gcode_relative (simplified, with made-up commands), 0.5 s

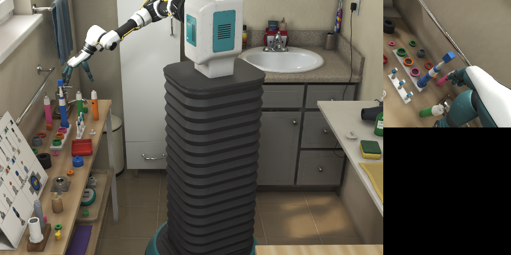R 416 -446 209, 0 0 -100, 100 0 0, 96, tips 15 -12 123, 21 106 124, 4 101 125, -13 104 122, -28 104 103. Base. Camera 896 1701 1040, -39 -81 -44, -90 43 0

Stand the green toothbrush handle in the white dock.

G91 G1 X0.0 Y0.0 Z0.0 A0.0 B0.0 C0.0 S71.6
M100 (index) -3.5 0.0 0.0
M100 (middle) 1.8 -44.5 -45.7
M100 (ring) 2.2 -56.2 -52.2
M100 (little) 6.3 -63.7 -40.7
